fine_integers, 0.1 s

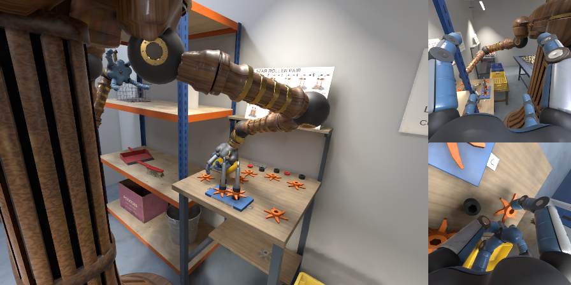R 560 -42 45, -24 39 -89, 28 91 32, 4, tips 0 23 145, 47 0 179, 0 47 179, 27 1 109. L 300 304 549, -6 -100 4, -74 7 67, 195, tips 0 110 179, 110 0 179, 0 -110 179, -110 0 179. Base. Camera -200 -653 495, 74 61 -28, 65 -76 4
55960,-4172,4461,-3379,-27787,-5268,404,0,2293,14530,4677,-24,17882,-39,4658,17864,2740,111,10915,29980,30411,54945,14073,-6684,6158,19540,0,10973,17885,10980,3,17881,0,-10968,17887,-10978,3,17881,0,0,0

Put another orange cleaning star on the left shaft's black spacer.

55597,-2415,4215,-3557,-27839,-5355,95,0,2583,14060,4645,-26,17874,-52,4629,17857,2629,1,11323,29984,30433,54956,14080,-6685,6161,19540,0,10973,17885,10978,3,17881,0,-10968,17887,-10982,3,17879,-18,7,0
